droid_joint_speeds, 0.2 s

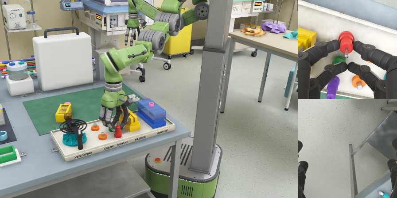R joints 0 -27 75 68 111 158 22, 443 -193 118, 0 0 -100, 1 100 0, 126, tips 18 -74 147, 18 74 147, -18 74 147, -18 -74 147. L joints 83 27 36 34 139 118 -58, 142 749 55, -1 2 -100, 42 91 1, 16, tips 18 14 146, 18 -18 146, -18 -7 144, -18 8 143. Torso joints 697. Base. Camera -294 1670 650, 28 -86 -43, -94 -33 3

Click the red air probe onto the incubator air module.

[0.00, 0.00, 0.00, 0.00, 0.00, 0.00, 0.00, 0.00, 0.000, 0.000, 0.000, 0.000, 0.000, 0.000, 0.000, 0.000, 0.000, 0.000, 0.000, 0.000, 0.00, -0.02, 0.13, 0.00, -0.09, 0.16, -0.09, 0.81, 0.000, 0.031, 0.004, 0.000, -0.032, 0.001, 0.000, -0.049, 0.009, 0.000, 0.044, 0.009, 0.001, 0.000, 0.000, 0.00]
